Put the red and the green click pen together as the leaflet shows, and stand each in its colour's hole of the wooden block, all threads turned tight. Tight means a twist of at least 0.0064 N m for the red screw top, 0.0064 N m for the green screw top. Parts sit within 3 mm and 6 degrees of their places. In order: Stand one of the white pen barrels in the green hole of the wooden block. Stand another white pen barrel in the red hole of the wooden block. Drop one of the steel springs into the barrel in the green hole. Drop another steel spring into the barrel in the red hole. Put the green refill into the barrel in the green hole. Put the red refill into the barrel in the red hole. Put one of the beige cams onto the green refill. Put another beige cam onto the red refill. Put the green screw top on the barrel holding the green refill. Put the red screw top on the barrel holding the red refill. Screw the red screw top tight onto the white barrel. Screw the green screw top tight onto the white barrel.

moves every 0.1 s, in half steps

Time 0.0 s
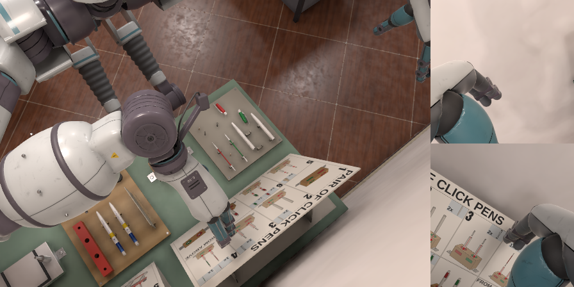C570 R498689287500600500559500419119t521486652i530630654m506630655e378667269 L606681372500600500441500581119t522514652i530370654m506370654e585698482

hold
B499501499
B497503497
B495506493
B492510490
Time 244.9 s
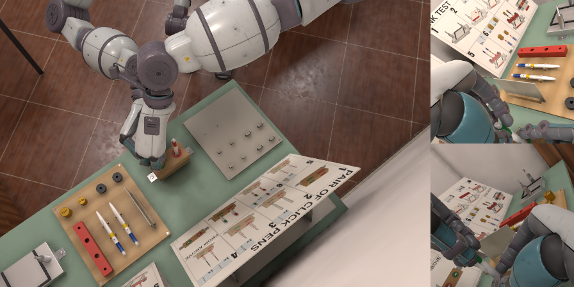C570 R463740326560525424421501438000t521545653i524570656m509554580e376767459 L466723324501600500516500599000t521452652i533428654m509435654e572650401

L502500499501578504500e559542504
L501502498501572504500
L501500498501570504500
L503500497501568504500e521550494
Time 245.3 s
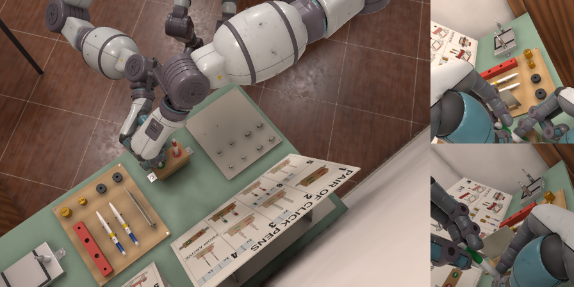C570 R463740326560525424421501439000t521545653i524570656m509554580e376767459 L466723324501600500566499575000t521452652i533428654m509435654e581659401

L503500497501566504500e506538492
L501500498502566501500
L499500498502568501500
L499504498502570501500
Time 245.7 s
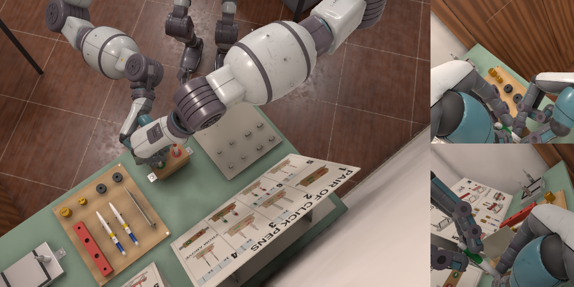C570 R463740326560525424421501439000t521545653i524570656m509554580e376767459 L466723324501600500594499534000t521452652i533428654m509435654e581670399

L499502496502576501500e445550474
L497500497502584499500
L498500499502590499500e396528470
L496500499502598499500
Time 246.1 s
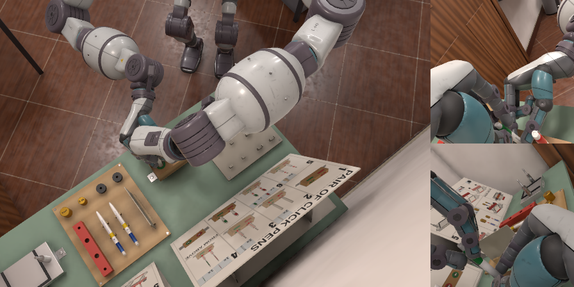C570 R463740326560525424421501439000t521545653i524570656m509554580e376767459 L467723323500600499596500473000t521452652i533428654m509435654e566679393

L496500499501602498500e344504480
L496502499503598495500
L495500497500590494500
L496500501501560496500
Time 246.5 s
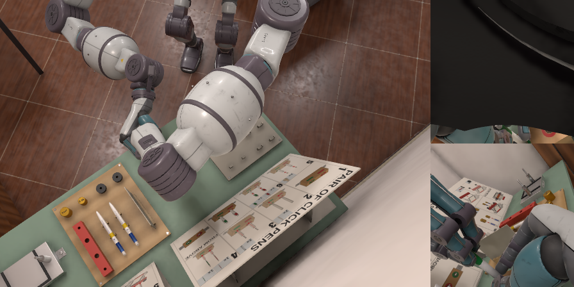C570 R463740326560525424421501439000t521544653i524569656m509554580e376767459 L466724323498600499560501420000t521452652i533428654m509435654e533680391

L497498503500524494500
L502498501500506494500
Lt499496499m500500501
hold
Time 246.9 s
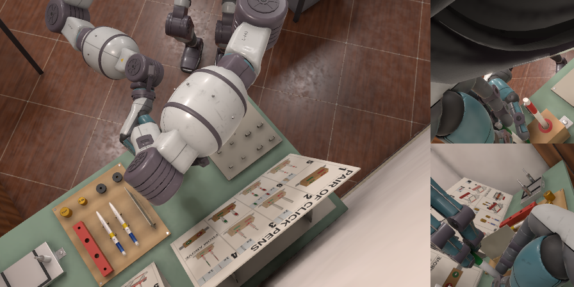C570 R463740326560525424421501439000t521544653i524569656m509554580e376767459 L466724323499600500544500410001t521452652i533428654m509435654e526679392

Rt502506498i501492497m500501499
hold
Li500502500m500501499
Lt500498500i500501500
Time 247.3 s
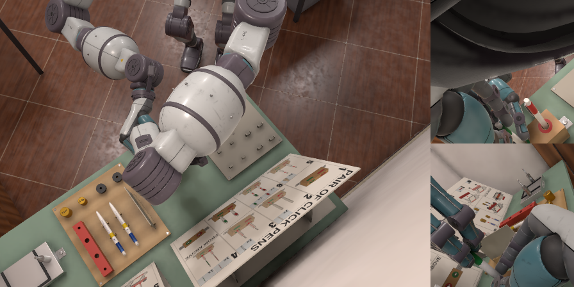C570 R463740326560525424421501438000t522544653i524569655m509555580e376767459 L466724323500600500544500410001t521453653i533428654m509435654e525679392

Lt500501500i500499500m500499500
hold
Lt500501500
Lt500501500i500499500m500498501
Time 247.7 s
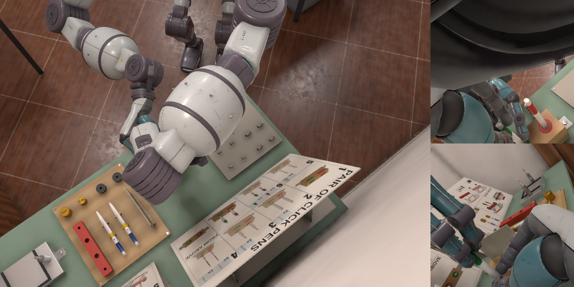C570 R463740326560525424421501438000t522544653i524569655m509555579e376767459 L466723323500600500544500410004t521455653i533427654m509434654e525679392

Lt500502500i500497500m500496500
Lt500506500i500493500m500492500
Lt500511500i500490501m500487500
Lt500509500i500493501
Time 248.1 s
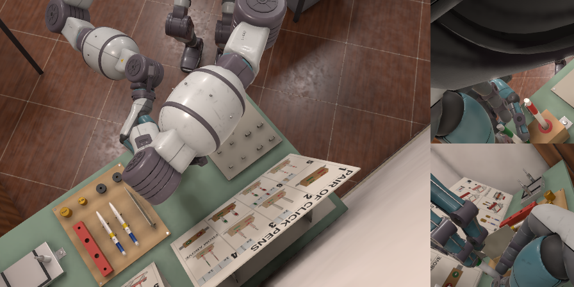C570 R464740326560525424421501438000t522544653i524569655m509555579e376767459 L466723323500600500544500410020t521462653i533419654m509424654e525679392

Lt500505500
Li500501500
L500500500500496500500t500499500
L500500500500468500500i500502500e563498496
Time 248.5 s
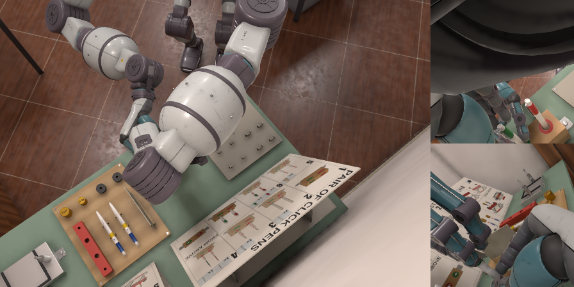C570 R463740326560525424421501438000t522544653i524569655m509555579e376767459 L465724323501600500548499412025t521465653i533419655m509420655e526679392

L502500501500434500500
L509498502501410502500
L507498502499400504500e667502508
L501496504499398504500
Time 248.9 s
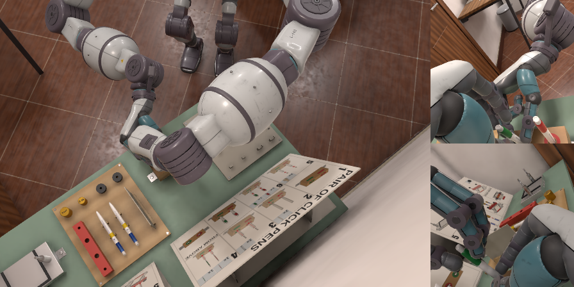C570 R464740326560525424421501438000t522544653i524569655m509555579e376767459 L467724323503600500592497461024t521464653i533420655m509420655e555679391

L500496506499402504500e632480526
L500500506499410504500
L501498504497418505500e581460527
L501498502497424505500
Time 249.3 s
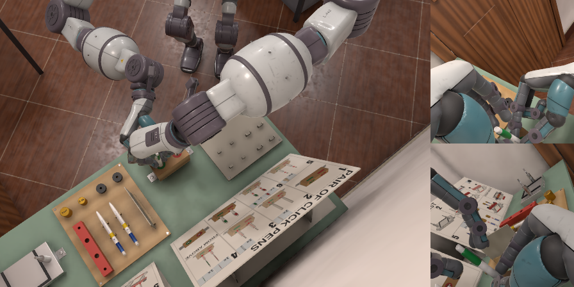C570 R464740326560525424421501438000t522544653i524569655m509555579e376767459 L466723323502600501597498526024t521464653i533420655m509420655e576673397

Re501500502 L499498502497428505500e541442526
L499500504499432502500
L499498502498434501500
L498500501498434501500e492432517
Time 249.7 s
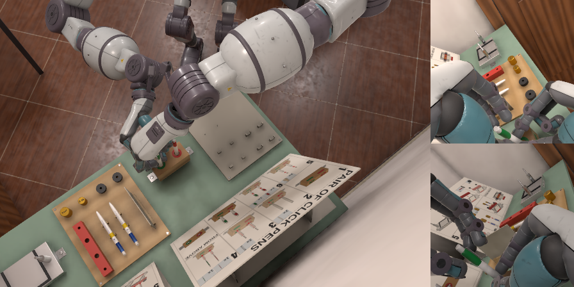C570 R464740326560525424421501438000t522544653i524569655m509555579e376767459 L466723324500600501572499570024t521464653i533420655m509420655e582660401

L498498501498434501500e484452509
L499498502498432499500e487494498
L498500501498430499500e477520486
L498500499498422499500
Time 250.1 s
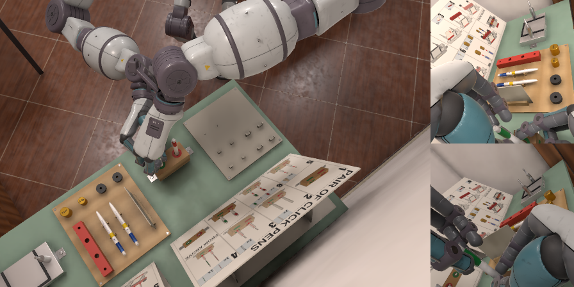C570 R464740326560525424421501439000t522544653i524569655m509555579e376767459 L466723324499600501527499596024t521464653i533420655m509420655e578657401

L496500499499414498500
L494496500499406496500
L495496497499398496500e392474485
L495498497499394496500
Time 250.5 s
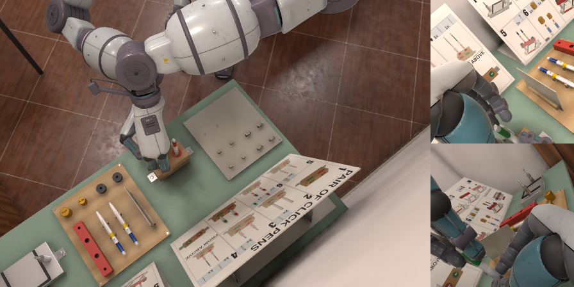C570 R464740326560525424421501439000t522544653i524569655m509555579e376767459 L465723324497600501457498590024t521464653i533420655m509420655e561653398

L495498497498394494500e378496489
L495498497500394494500
L495496497501394496500e375522492
L498500499501396496500e379520499
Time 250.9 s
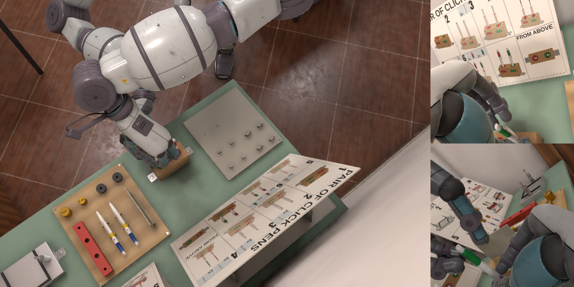C570 R464740326560525424421501439000t522544653i524569655m509555579e376767459 L464723323498600500405498532024t521464653i533420655m509420655e537655395

L497498497501396496500e379520508
L498498499501410496500e391514513
L498500499501432496500e406498519
L501498498501444498500e415488524
